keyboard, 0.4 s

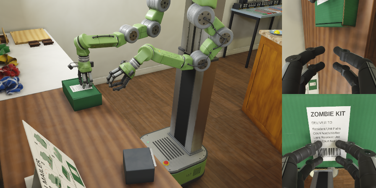R -300 712 1334, -1 100 0, -48 0 88, 25, tips 18 -20 146, 18 21 146, -18 21 147, -18 -21 146. L -134 647 1210, -71 64 -29, 56 77 31, 16, tips 18 16 147, 18 -16 147, -18 -16 147, -18 16 147. Base. Camera 800, 2 50 87, 100 -3 0

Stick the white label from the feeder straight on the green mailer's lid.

R> a11 r49 w20 k1 l1 z2 thumb 0 1 0 index 0 -1 0 L> x1
